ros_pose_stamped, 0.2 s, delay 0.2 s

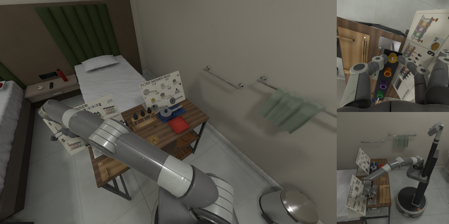R 441 650 147, 1 0 -100, 73 68 1, 22, tips 0 -25 176, 30 121 160, 0 21 178, -30 124 158. Base. Camera 19 150 823, 67 -6 -74, -8 -100 0
pose: {position: {x: 0.4414, y: 0.6501, z: 0.1470}, orientation: {x: 0.401, y: 0.916, z: 0.003, w: 0.004}}
gripper: {position: 0.0224}
thumb: {thumb_x: 0.0000, thumb_y: -0.0247, thumb_z: 0.1757}
index: {index_x: 0.0303, index_y: 0.1208, index_z: 0.1605}
middle: {middle_x: 0.0000, middle_y: 0.0210, middle_z: 0.1781}
ring: {ring_x: -0.0303, ring_y: 0.1235, ring_z: 0.1579}
base: {forward: 0.0000, left: 0.0000, turn_left: 0.000}

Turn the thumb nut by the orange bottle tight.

pose: {position: {x: 0.4413, y: 0.6493, z: 0.1448}, orientation: {x: 0.576, y: 0.818, z: 0.001, w: 0.001}}
gripper: {position: 0.0047}
thumb: {thumb_x: 0.0000, thumb_y: -0.0042, thumb_z: 0.1677}
index: {index_x: 0.0303, index_y: 0.1098, index_z: 0.1689}
middle: {middle_x: 0.0000, middle_y: -0.0114, middle_z: 0.1631}
ring: {ring_x: -0.0303, ring_y: 0.1101, ring_z: 0.1676}
